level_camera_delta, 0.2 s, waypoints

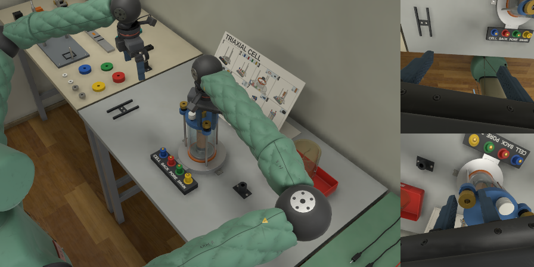R 16 923 969, 0 100 0, -95 0 31, 37. L -218 810 1120, 0 100 0, 47 0 -88, 110. Base. Camera 1151, 0 71 71, 100 1 0

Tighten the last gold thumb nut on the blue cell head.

R500500500500502500463 L500500500 B500500500
